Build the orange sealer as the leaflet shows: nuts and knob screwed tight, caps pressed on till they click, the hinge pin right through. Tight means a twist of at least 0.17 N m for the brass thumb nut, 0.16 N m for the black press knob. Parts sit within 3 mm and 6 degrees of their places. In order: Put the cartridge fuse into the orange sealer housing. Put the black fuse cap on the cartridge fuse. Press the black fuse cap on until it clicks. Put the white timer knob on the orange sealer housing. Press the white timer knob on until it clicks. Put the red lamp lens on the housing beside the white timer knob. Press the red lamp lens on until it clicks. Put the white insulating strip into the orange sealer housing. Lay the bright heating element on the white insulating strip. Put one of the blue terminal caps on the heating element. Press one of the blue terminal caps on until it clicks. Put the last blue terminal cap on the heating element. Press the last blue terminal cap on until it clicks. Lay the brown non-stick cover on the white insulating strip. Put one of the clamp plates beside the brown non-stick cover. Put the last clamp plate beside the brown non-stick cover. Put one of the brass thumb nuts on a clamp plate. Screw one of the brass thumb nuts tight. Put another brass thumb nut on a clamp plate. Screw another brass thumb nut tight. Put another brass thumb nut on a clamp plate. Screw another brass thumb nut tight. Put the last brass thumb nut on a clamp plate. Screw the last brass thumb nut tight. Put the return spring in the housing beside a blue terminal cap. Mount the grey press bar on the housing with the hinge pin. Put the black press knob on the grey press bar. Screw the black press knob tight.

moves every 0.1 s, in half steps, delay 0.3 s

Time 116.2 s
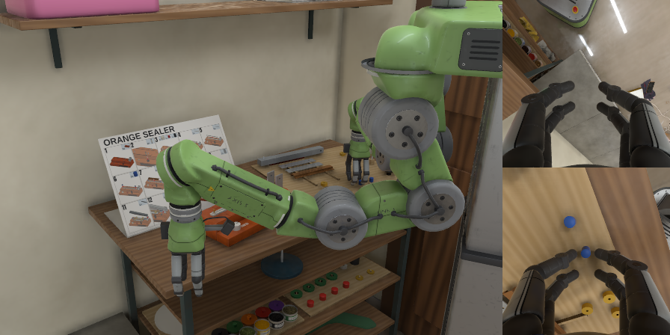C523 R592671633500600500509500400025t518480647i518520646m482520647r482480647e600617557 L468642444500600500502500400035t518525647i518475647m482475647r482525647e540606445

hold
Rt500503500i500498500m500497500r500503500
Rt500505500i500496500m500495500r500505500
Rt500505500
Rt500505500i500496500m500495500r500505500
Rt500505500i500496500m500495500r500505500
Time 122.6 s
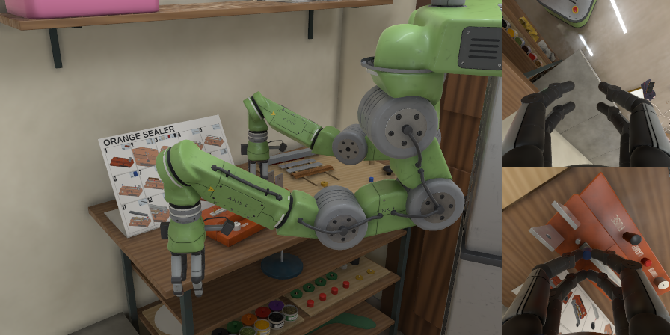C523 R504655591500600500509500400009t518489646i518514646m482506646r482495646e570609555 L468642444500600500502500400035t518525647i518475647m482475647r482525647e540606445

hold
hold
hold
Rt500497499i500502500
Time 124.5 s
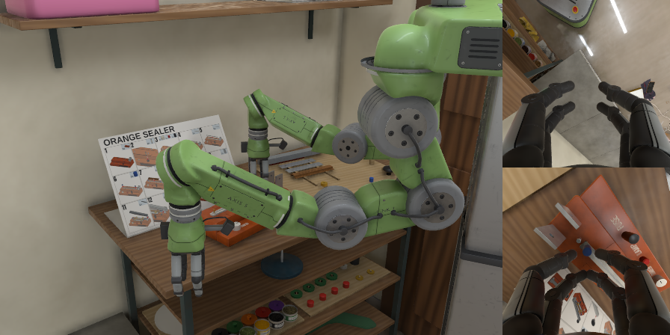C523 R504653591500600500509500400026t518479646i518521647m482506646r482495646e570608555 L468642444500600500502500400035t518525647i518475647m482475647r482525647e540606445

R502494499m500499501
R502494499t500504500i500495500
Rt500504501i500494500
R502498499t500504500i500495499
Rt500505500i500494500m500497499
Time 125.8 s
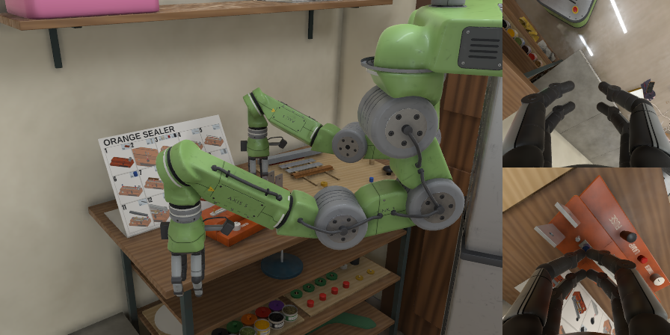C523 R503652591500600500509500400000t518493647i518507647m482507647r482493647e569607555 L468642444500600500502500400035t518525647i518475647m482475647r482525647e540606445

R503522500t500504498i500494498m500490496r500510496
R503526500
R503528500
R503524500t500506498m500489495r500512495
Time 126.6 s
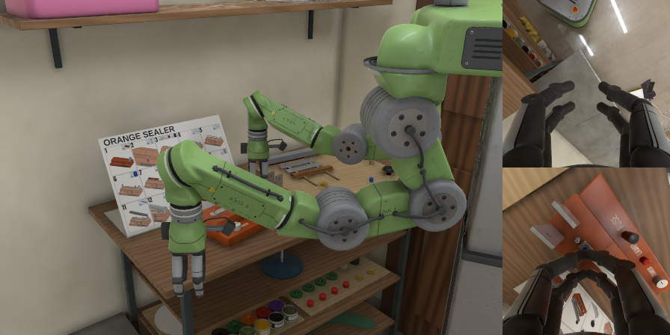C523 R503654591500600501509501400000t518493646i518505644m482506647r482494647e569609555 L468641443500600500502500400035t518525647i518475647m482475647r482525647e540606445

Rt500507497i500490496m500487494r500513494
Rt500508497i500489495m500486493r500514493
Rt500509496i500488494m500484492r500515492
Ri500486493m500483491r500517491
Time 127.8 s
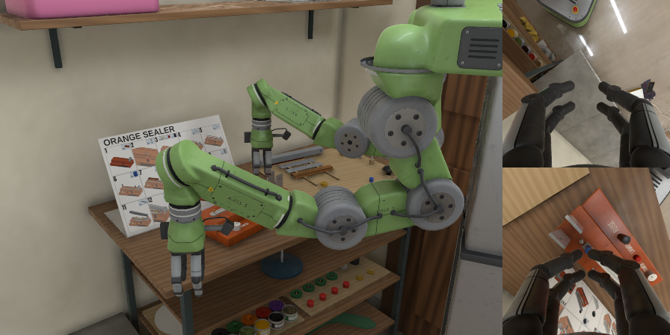C523 R508645593500600500508500400013t518485646i518513646m482513646r482487646e572604555 L468642444500600500502500400035t518525647i518475647m482475647r482525647e540606445

R615504564500510497500m500499500e545516502 Le500496500
R612506570500510497500t500501500m500499500
R610510568500512497500
R614514563502512499500
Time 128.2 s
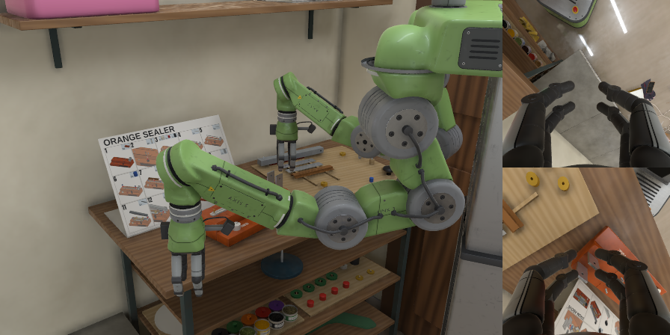C523 R529643603499600500501500400026t518479647i518521647m482521647r482479647e584605554 L468641444500600500502500400035t518525647i518475647m482475647r482525647e540606445

R619518556502510499500
R623522545500510497500
R625526539500512497500
R624528537502512499500
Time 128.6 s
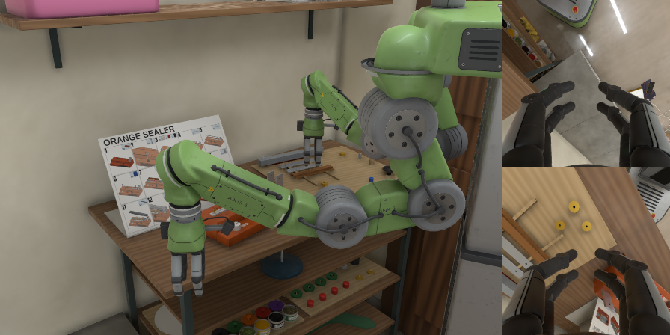C523 R552645617499600500493500400025t518480647i518521647m482520647r482479647e591606555 L468642444500600500503500400035t518525647i518475647m482475647r482525647e540606445

R623530535502510499500
R619534538500510497500
R620538542500510497500
R620540545502510499500i500499500
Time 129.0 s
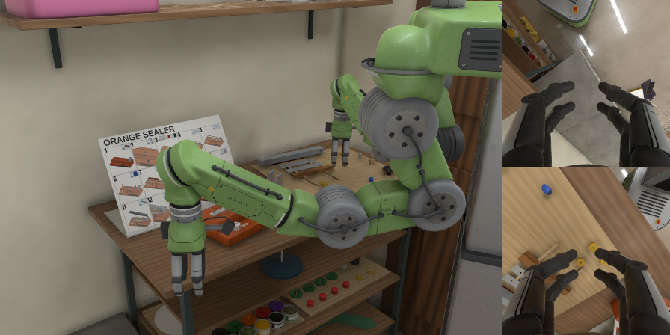C523 R577650625499600500485500401025t518480647i518521647m482520647r482479647e598609555 L468641444500600500502500400035t518525647i518475647m482475647r482525647e540606445

R602546539502508499500
R572554527502506499500
R541546516502504499500
R518524506
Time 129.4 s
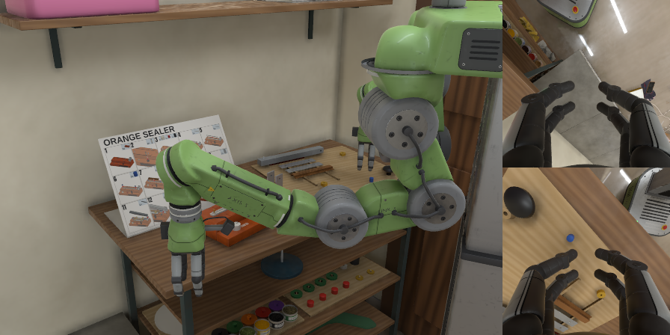C523 R601657634499600499478499402025t518480647i518521647m482520647r482479647e603612559 L468642444500600500502500400035t518525647i518475647m482475647r482525647e540606445

hold
hold
hold
hold
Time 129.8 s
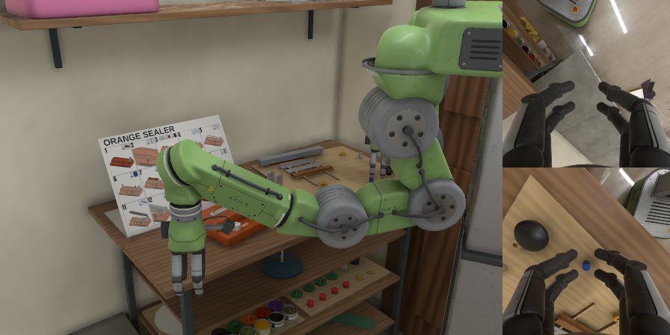C523 R611666638499600499475499403024t518480647i518520647m482520647r482479647e605615563 L468641444500600500502500400035t518525647i518475647m482475647r482525647e540606445

R502500499
hold
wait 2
R503518498
R503534498
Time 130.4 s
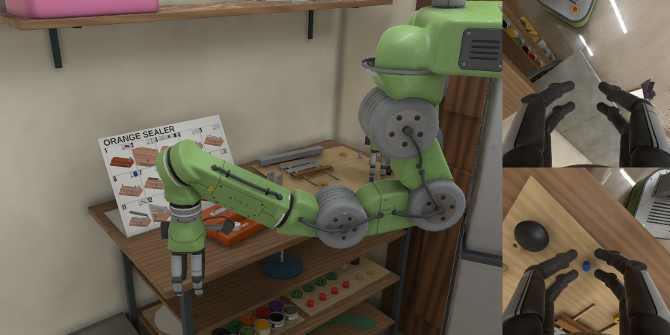C523 R611666638500600500475500403024t518480647i518520647m482520647r482479647e605616563 L468641444500600500502500400035t518525647i518475647m482475647r482525647e540606445

R503528498
R502510499
hold
hold
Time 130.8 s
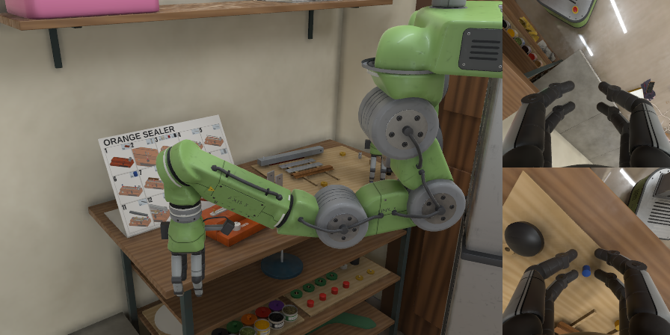C523 R611671638500600499475499403024t518480647i518520647m482520647r482479647e605617562 L468642444500600500502500400035t518525647i518475647m482475647r482525647e540606445

hold
hold
Rm500491500r500510500
hold
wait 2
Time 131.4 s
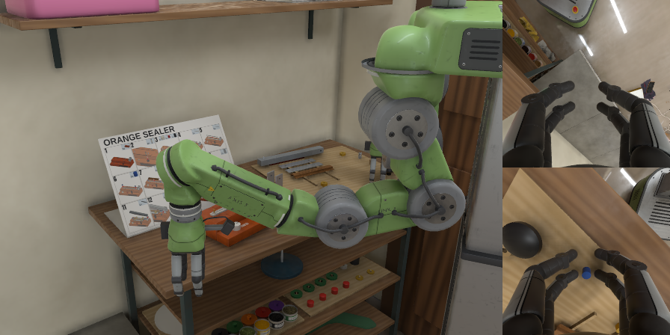C523 R611671638500600500475500403024t518480647i518520647m482520647r482479647e605618562 L468641444500600500502500400035t518525647i518475647m482475647r482525647e540606445

Rm500494499r500506499
Rm500492498r500508498
Rm500489497r500511497
Rm500488495r500512495
Rm500486494r500514494
Rr500514493
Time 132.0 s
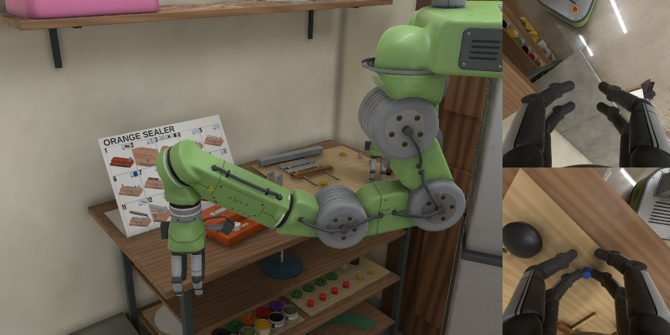C523 R611671638500600500475500403024t518480647i518520647m482513648r482486648e605618562 L468641444500600500502500400035t518525647i518475647m482475647r482525647e540606445

hold
hold
R496474498500502500500
R488452494
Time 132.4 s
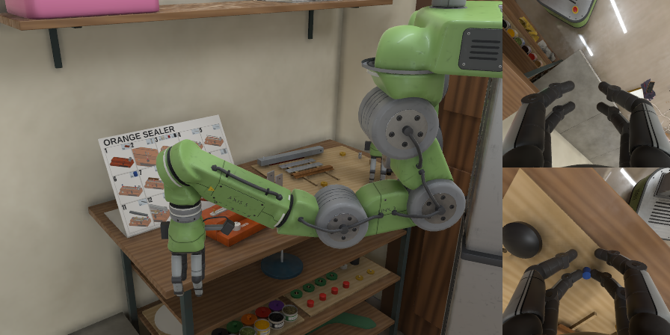C523 R611671638500600500475500403024t518480647i518520647m482513647r482487647e605618562 L468641444500600500502500400035t518525647i518475647m482475647r482525647e540606445

R467446488502504499500
R443454479500506500500
R412454473500510500500
R391452469498512501500
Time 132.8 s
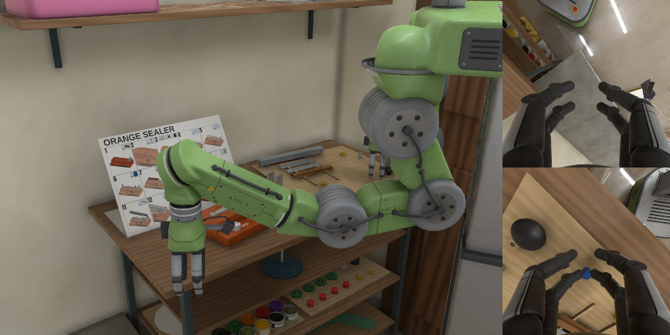C523 R610665637500600500474500404024t518480647i518520647m482513647r482487647e605616562 L468641444500600500502500400035t518525647i518475647m482475647r482525647e540606445

R380452468498510501500
R375454469498510501500
R373460468498510501500
R371464467498512501500
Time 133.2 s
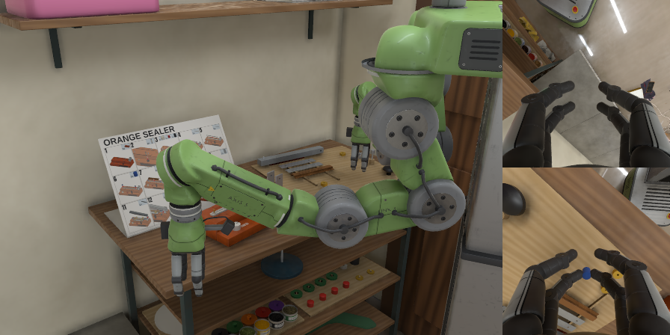C523 R590656632500600501467501406024t518480647i518520647m482513647r482487647e601613558 L468642444500600500502500400035t518525647i518475647m482475647r482525647e540606445

R372468458498512501500
R376470447500510503500
R382474435500510503500
R389478425500512503500
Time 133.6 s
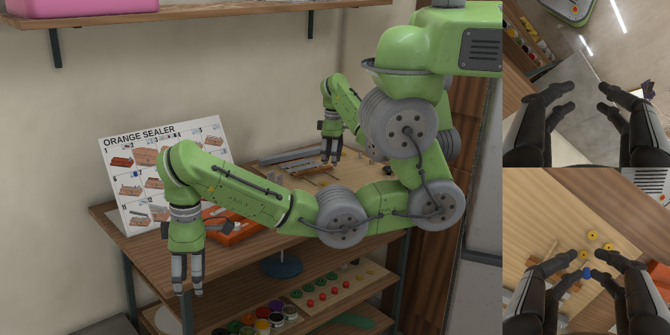C523 R564648625501600500460501408024t518480647i518520647m482513647r482487647e594610558 L468642444500600500502500400035t518525647i518475647m482475647r482525647e540606445

R395480412498512501500
R401484405498512501500
R411486397498512501500
R419490391498512501500
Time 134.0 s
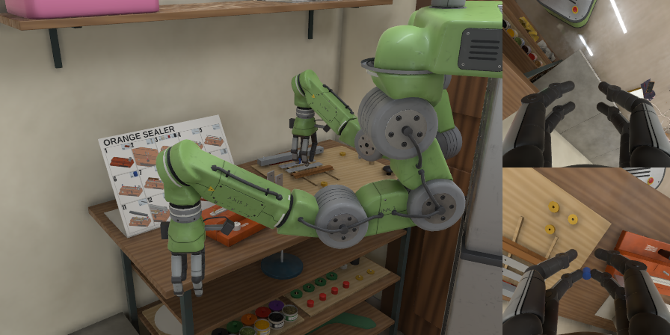C523 R539643612501600501452501412024t518480647i518520647m482513647r482487647e587608557 L468642444500600500502500400035t518525647i518475647m482475647r482525647e540606445

R420492390498512501500
R416496391498512501500
R409500396497512502500e454496483
R403506403497512502500e445490482
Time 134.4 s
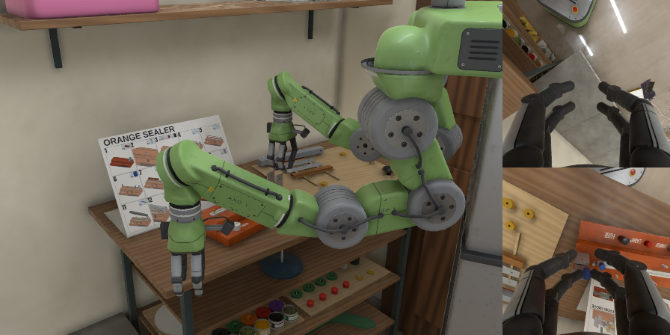C523 R521640590501600501445501416024t518480647i518520647m482513647r482487647e581605551 L468642444500600500502500400035t518525647i518475647m482475647r482525647e540606445

R396510411500512503500e434486484
R393512417500514503500
R389516422500514503500
R392522428498512504500
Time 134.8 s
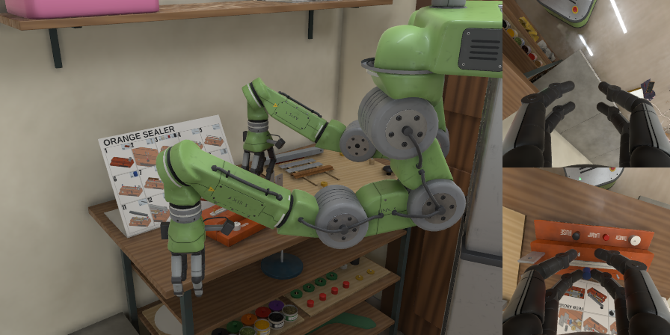C523 R501641569501600500438501422024t518480647i518520647m482513647r482487647e572604547 L468642444500600500502500400035t518525647i518475647m482475647r482525647e540606445

R418536445498508504500e438504483
R451544467498506504500e477500493 Le494506499
R479532486
hold
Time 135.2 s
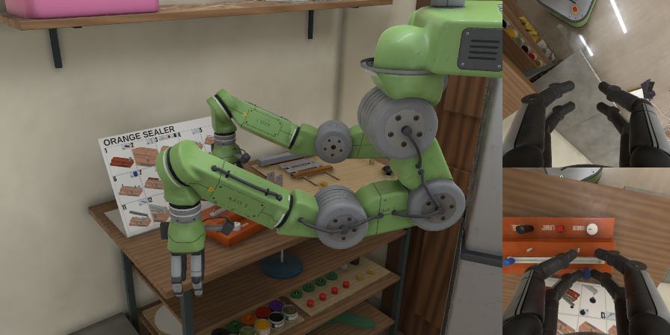C523 R479645553502600500431501427024t518480647i518520647m482513647r482487647e554603544 L468642443500600500502500400035t518525647i518475647m482475647r482525647e540606445

hold
R502500503
hold
R501500502501500502500
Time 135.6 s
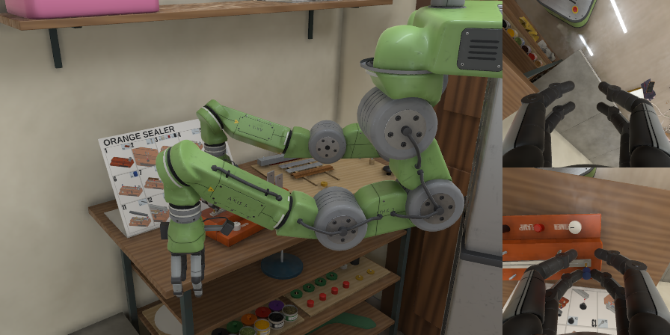C523 R474651550501600500430500429024t518480647i518520647m482513647r482487647e549602542 L468642443500600500502500400035t518525647i518475647m482475647r482525647e540607445

hold
hold
hold
hold
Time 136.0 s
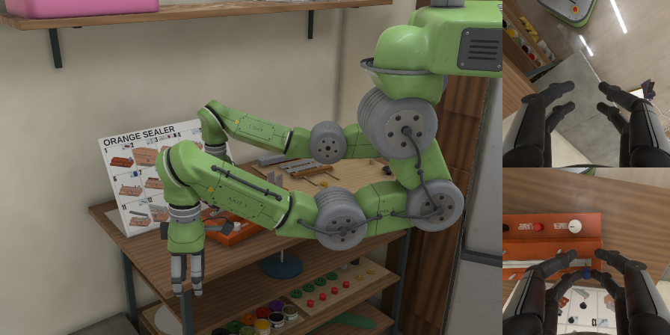C523 R474651551500600500430500429024t518480647i518520647m482513647r482487647e550603542 L468642443500600500502500400035t518525647i518475647m482475647r482525647e540607445

hold
R504500502
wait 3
R504500499
R504504499
R506508498
R504510499
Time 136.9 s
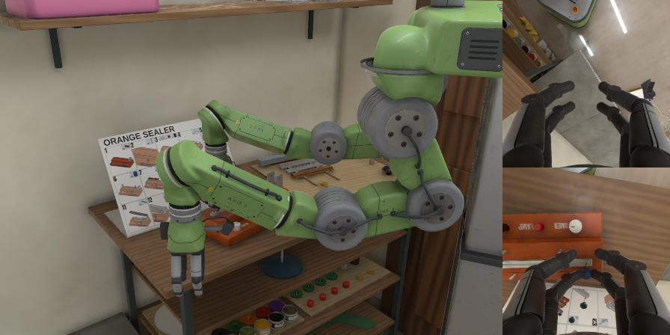C523 R474651551500600500430500429024t518480647i518520647m482513647r482487647e550603542 L468642443500600500502500400035t518525647i518475647m482475647r482525647e540607445

R503510500
R501506502
R501504502
R501502502
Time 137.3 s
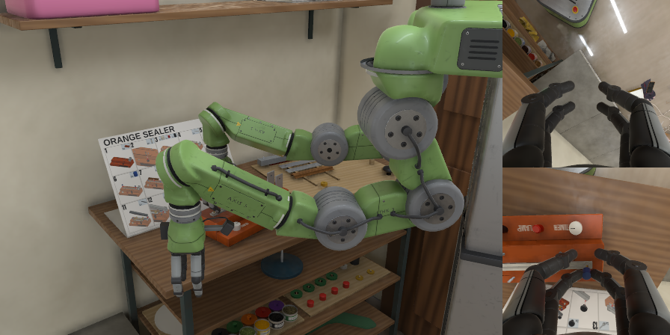C523 R475653551500600500430500429024t518480647i518520647m482513647r482487647e551604542 L468642443500600500502500400035t518525647i518475647m482475647r482525647e540607445

R501504502
R501504502
R503504500
R503504500
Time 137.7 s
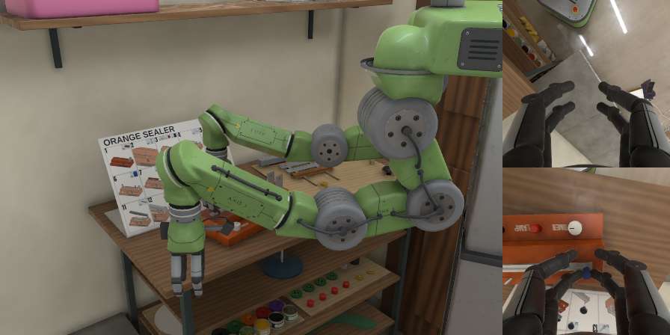C523 R475654551500600500430500429024t518480647i518520647m482513647r482487647e551605542 L468642443500600500502500400035t518525647i518475647m482475647r482525647e540607445

R503504500
R503504500
R503504500
hold
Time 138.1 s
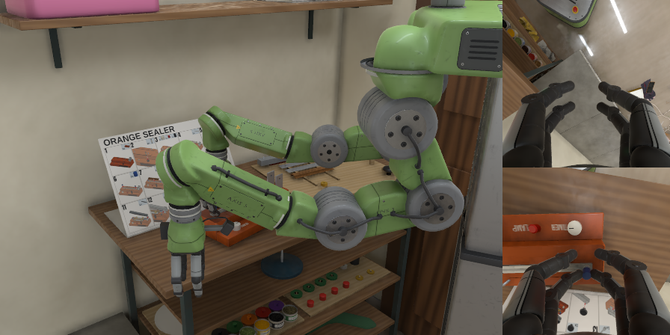C523 R475655551500600500430500429024t518480647i518520647m482513647r482487647e551606542 L468642443500600500502500400035t518525647i518475647m482475647r482525647e540607445

hold
Rm500502500r500498500
Rm500511500r500489499
Rm500510499r500491498
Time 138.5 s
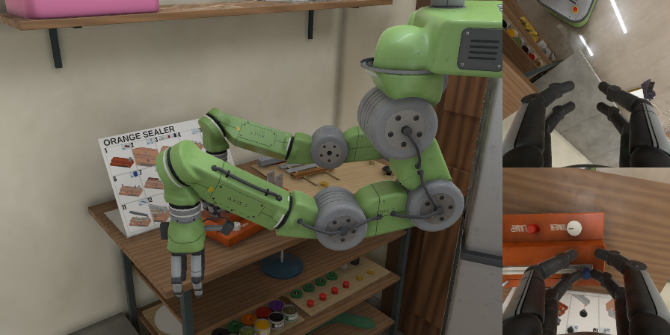C523 R475656551500600500430500429024t518480647i518520647m482513647r482487647e551606542 L468642443500600500502500400035t518525647i518475647m482475647r482525647e540607445

Rm500511499r500490499
Rm500503500r500496501
Rm500499500r500500501
Rr500502501
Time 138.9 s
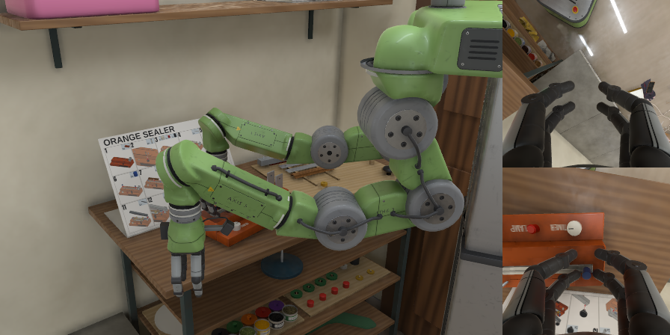C523 R475656551500600500430500429024t518480647i518520647m482520647r482481646e551606542 L468642443500600500502500400035t518525647i518475647m482475647r482525647e540607445

hold
hold
hold
R503486500
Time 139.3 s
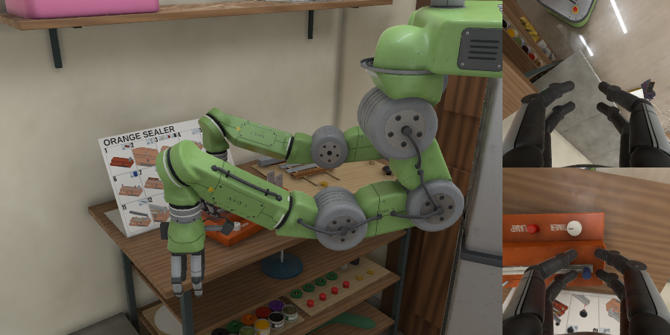C523 R475656551500600500430500429024t518480647i518520647m482522647r482478646e551606542 L468642443500600500502500400035t518525647i518475647m482475647r482525647e540607445

R503476500
R503480500
hold
hold
R501498502
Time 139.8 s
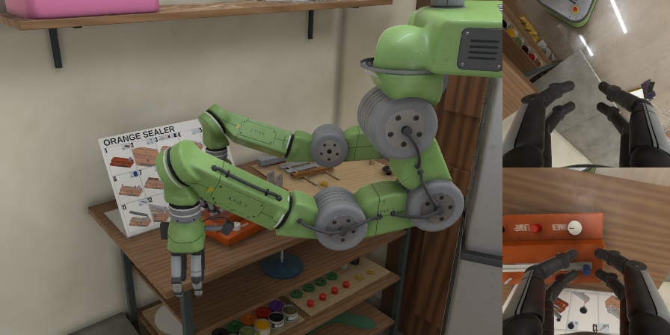C523 R475653551500600500430500429024t518480647i518520647m482522647r482479646e551605542 L468642443500600500502500400035t518525647i518475647m482475647r482525647e540607445

Rt500503500i500497500m500497500r500502500
R501494502t500505500i500495500m500494500r500505500
R501492502t500505500i500495500
Rt500505500i500494500m500494500r500505500
Rt500505500i500494500m500494500r500505500
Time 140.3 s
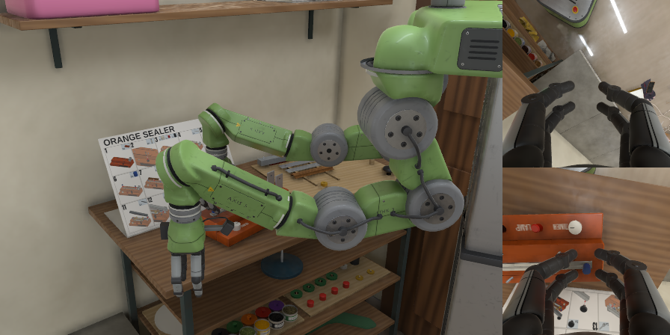C523 R475653551500600500430500429023t518480647i518520647m482521647r482479646e550605542 L468642443500600500502500400035t518525647i518475647m482475647r482525647e540607445

Rt500505500i500494500m500494500r500505500
Rt500505500i500494500m500494500r500505500
Rt500505500i500494500m500494500r500505500
Rt500505500i500494500m500494500r500505500
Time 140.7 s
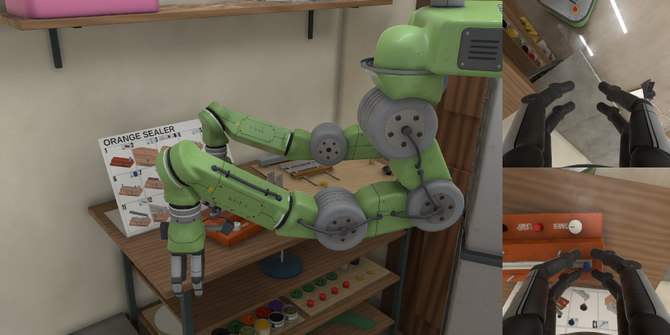C523 R474652551500600500430500429010t518487647i518513647m482514647r482485646e550604542 L468642443500600500502500400035t518525647i518475647m482475647r482525647e540607445

Rt500504500m500495500r500505500
Rr500505500
R503504500t500503499i500495498m500496499r500503499
R503508500t500505498i500492497m500493497r500505498
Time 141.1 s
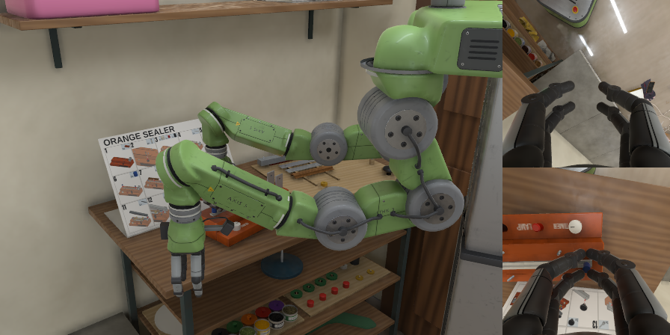C523 R474652551500600500430500429000t518493647i518507647m482508647r482490647e550604542 L468642443500600500502500400035t518525647i518475647m482475647r482525647e540607445

R503514500i500493497
R504518502t500505498i500493497r500505498
R504526502t500505498i500493497
R505530503
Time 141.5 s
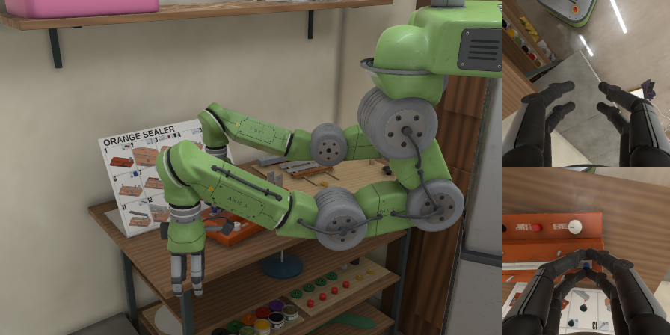C523 R474653551500600500430500429000t518494647i518506648m482505647r482492647e550604542 L468642443500600500502500400035t518525647i518475647m482475647r482525647e540607445

R505532503m500494498r500506498
R505528503
R504512505
R505498503t500504498m500495499r500505499
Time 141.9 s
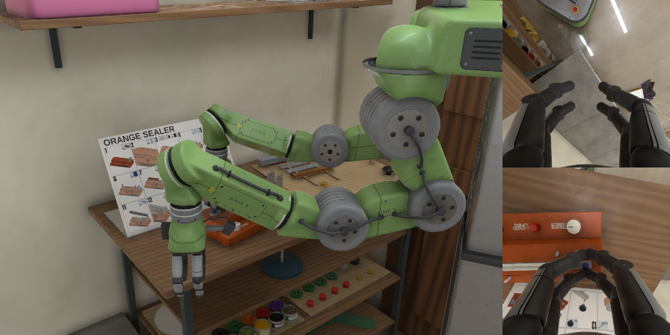C523 R474654551498600501430499429000t518494647i518506648m482505646r482492646e550605542 L468641443500600500503500400035t518525647i518475647m482475647r482525647e540607445

R505496503i500494497
R504496502
Rm500495498
hold
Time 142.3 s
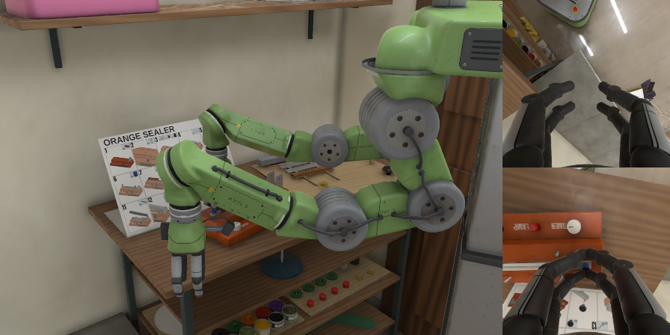C523 R474653551499600501430500429000t518494647i518506648m482505646r482492646e550605542 L468642443500600500502500400035t518525647i518475647m482475647r482525647e540607445

Rt500503498
hold
Rt500500499i500498499m500499500r500501500
Rt500485505i500516505m500517505r500484505
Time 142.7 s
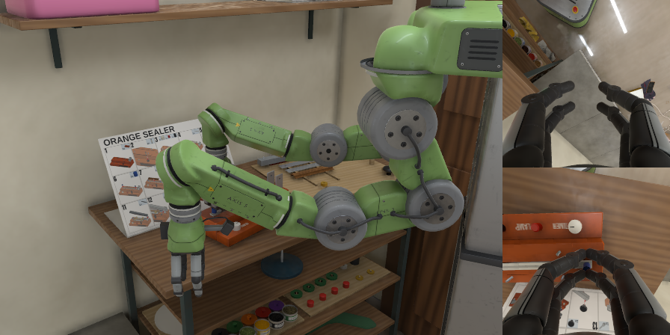C523 R474653551500600500430500429000t518494647i518506647m482505647r482492646e550605542 L468642443500600500502500400035t518525647i518475647m482475647r482525647e540607445

Rt500459506i500533506m500544506r500462506
Rt500442502i500555503m500555504r500449504
Rt500448496i500555496m500549498r500454499
Rt500471494i500540493m500535493r500465493
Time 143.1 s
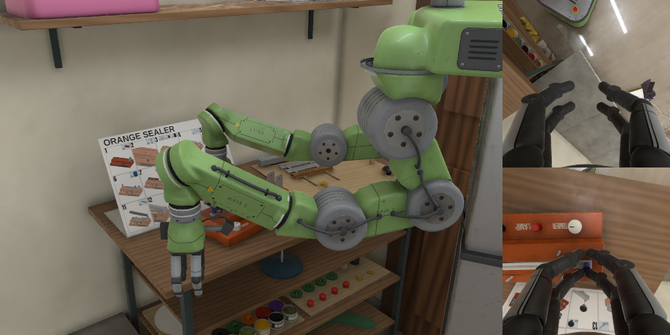C523 R474653551500600500430500429010t518486649i518512650m482511649r482485649e550605542 L468642443500600500502500400035t518525647i518475647m482475647r482525647e540607445

Rt500486495m500520494
hold
hold
Ri500500499m500501499
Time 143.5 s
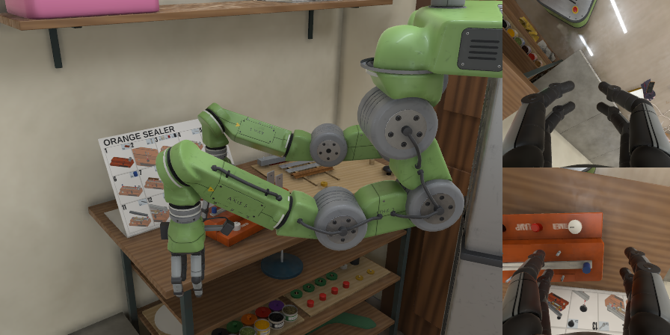C523 R474653551500600500430500429126t518428648i518570649m482568649r482432650e550605542 L468642443500600500502500400035t518525647i518475647m482475647r482525647e540607445

R509488505500496500500t500510500i500494500m500495500r500505500
R521470517500490500500t500514500i500489500m500489500r500511500e508498507 Le497498500
R541460536500480500500i500488500m500489500r500512500
R566460557500470500500t500509500i500489500m500490500r500511500
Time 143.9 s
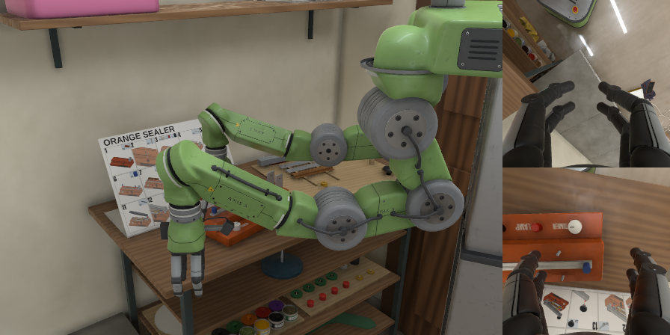C523 R474653551500600500430500429126t518424646i518574647m482574647r482426647e550605542 L468642443500600500502500400035t518525647i518475647m482475647r482525647e540607445

R587464574499462498500t500506500i500489499m500490499r500511499
R599470583500456497500t500505500i500489500m500489500r500511500
R600478584500454497500t500505500i500489500m500489500r500512500
R600486587500454497500t500506500i500488497m500488499r500513497
